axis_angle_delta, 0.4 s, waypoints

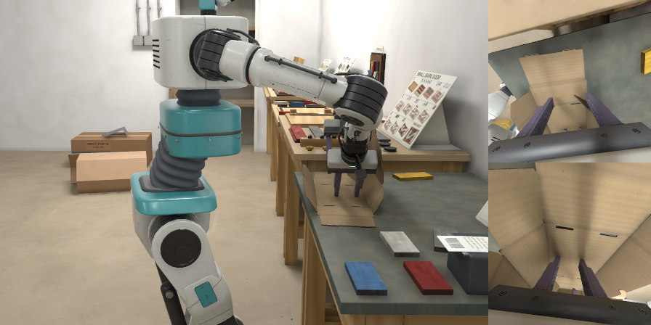R 465 -34 799, 22 58 -78, -94 35 0, 46. L 534 127 819, -13 -36 -92, 94 -34 1, 80. Base. Camera -198 -1328 1225, 26 94 -23, 96 -26 0

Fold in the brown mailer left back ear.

right position: -0.3 0.0 -1.3; rotation: -0.75 0.65 0.14 1.2; gripper: 4.6
left position: -3.5 -3.5 0.3; rotation: -0.93 0.38 -0.02 18.0; gripper: 8.0
base: 0.0 0.0 0.0
